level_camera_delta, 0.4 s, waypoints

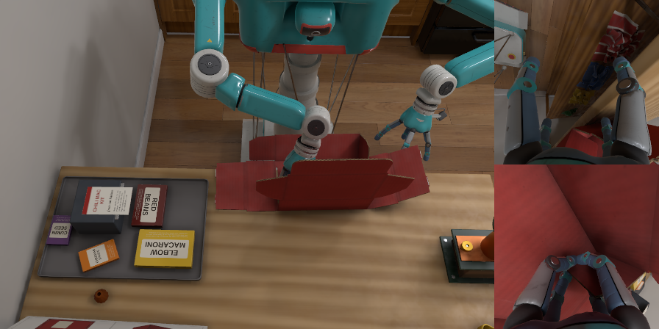R 110 1063 551, -27 84 -47, -93 -36 -11, 1, tips 0 -6 122, 8 0 122, 0 8 122, -8 0 123. L 444 1077 706, -24 90 -36, 90 6 -44, 126, tips 0 72 123, 73 0 123, 0 -73 123, -71 0 124. Base. Camera 1899, 0 86 51, 100 0 0

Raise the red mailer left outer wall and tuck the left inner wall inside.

R500514501502499500499t500513493i482498488m499482489r520500487 L470458494487509499500t500500500i500500500m500500500r497500499 B500500500
